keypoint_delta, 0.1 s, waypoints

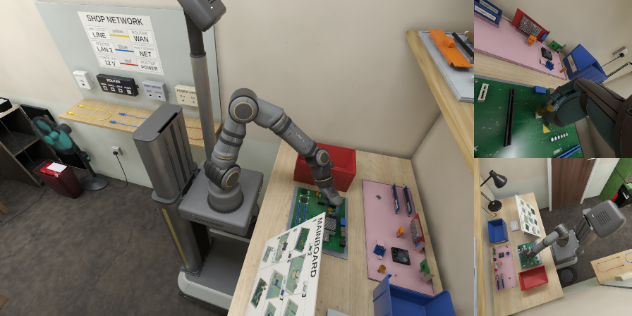R 324 768 513, 0 100 0, 51 0 -86, 9, tips 12 27 104, 20 49 105, 5 49 104. Base. Camera 839, -2 69 72, 100 3 0

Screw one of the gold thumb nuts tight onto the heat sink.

R500502501518500493480500504t501515495i499495498m500493497 B500500500
